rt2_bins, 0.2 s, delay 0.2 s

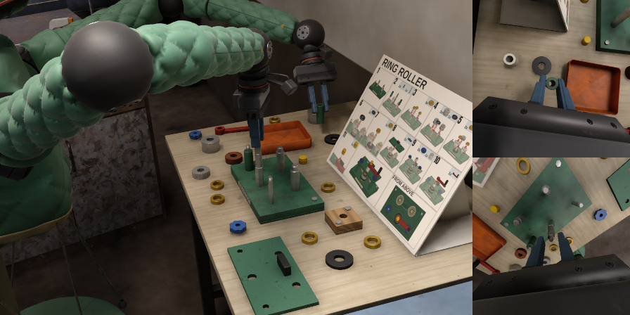R 608 -305 145, 0 0 -100, -53 -85 0, 26. L 869 -77 82, -9 -52 -85, -98 18 0, 21. Camera 255 -1399 700, 23 86 -46, 95 -30 -8

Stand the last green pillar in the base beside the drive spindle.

0 143 97 124 128 128 128 194 105 99 133 128 128 167 255
